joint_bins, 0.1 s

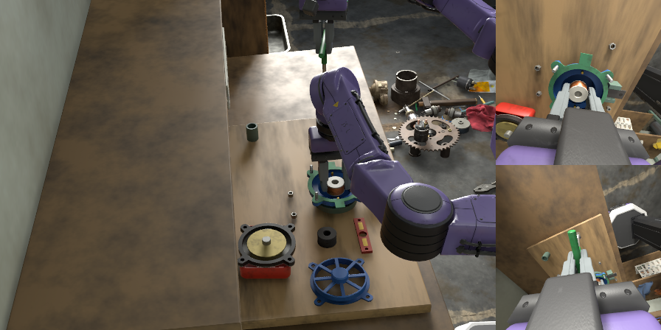R joints 107 67 103 102 -8 -158 -153, 452 -339 215, 0 0 -100, -99 17 0, 11. L joints 96 8 92 87 -47 -114 31, 450 -68 65, 0 0 -100, -100 -7 0, 34. Torso joints 607. Base. Camera 538 1027 982, 6 -78 -62, -100 -1 -7

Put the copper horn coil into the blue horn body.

128 128 128 128 128 128 128 0 127 128 127 128 126 129 127 64 128 128 128 128
